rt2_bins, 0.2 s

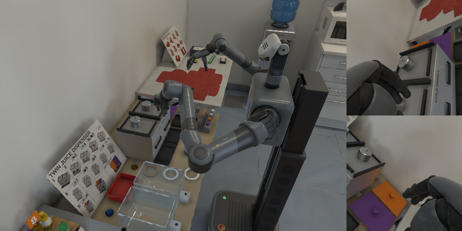R 450 -430 379, 9 2 -100, 98 17 9, 96, tips 17 -13 122, 29 106 123, 6 107 125, -18 107 121. L 556 41 343, 12 4 -99, -60 80 -3, 33, tips 17 -21 124, 26 -71 125, 6 -72 125, -13 -40 67. Base. Camera 246 1094 1115, 19 -79 -59, -97 -24 1

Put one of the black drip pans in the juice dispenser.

0 127 126 127 128 128 128 0 128 128 128 128 128 128 128 128 128 128 128 128 121 108 100 130 122 84 176 128 127 128 128 130 128 128 129 128 128 128 128 128 128 128
